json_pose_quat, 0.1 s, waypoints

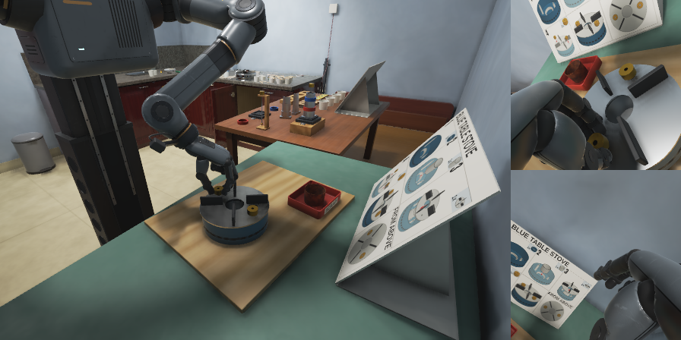R 598 69 558, 0 0 -100, 100 0 0, 96, tips 17 -13 122, 29 106 123, 6 107 125, -18 107 121. L 445 0 87, 1 1 -100, -76 -65 -1, 15, tips 18 -31 124, 25 -62 124, 6 -63 124, -14 -42 56. Camera 823 -386 424, -50 73 -47, 83 56 -1
{"right": {"position": [0.598, 0.069, 0.558], "rotation": [0.000, -0.707, -0.707, 0.000], "gripper": 0.096, "thumb": [0.017, -0.013, 0.122], "index": [0.029, 0.106, 0.123], "middle": [0.006, 0.107, 0.125], "ring": [-0.018, 0.107, 0.121]}, "left": {"position": [0.445, 0.000, 0.087], "rotation": [0.005, -0.909, 0.416, 0.000], "gripper": 0.015, "thumb": [0.018, -0.031, 0.124], "index": [0.025, -0.062, 0.124], "middle": [0.006, -0.063, 0.124], "ring": [-0.014, -0.042, 0.056]}}

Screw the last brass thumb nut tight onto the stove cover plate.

{"right": {"position": [0.598, 0.069, 0.557]}, "left": {"position": [0.446, 0.000, 0.087], "rotation": [0.005, -0.852, 0.524, -0.001], "gripper": 0.001, "thumb": [0.019, -0.050, 0.117], "index": [0.024, -0.053, 0.122], "middle": [0.006, -0.054, 0.121], "ring": [-0.013, -0.042, 0.056]}}
